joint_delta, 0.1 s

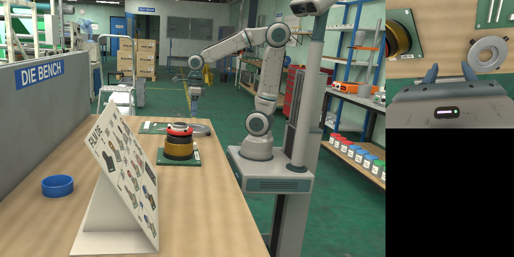R joints 30 -10 21 128 4 62 -12, 360 -35 141, -1 1 -100, 0 -100 -1, 58. Torso joints 428. Base. Camera 499 1352 471, -10 -96 -28, -99 8 6

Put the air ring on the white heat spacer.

R528507444538486455419500 B500500500
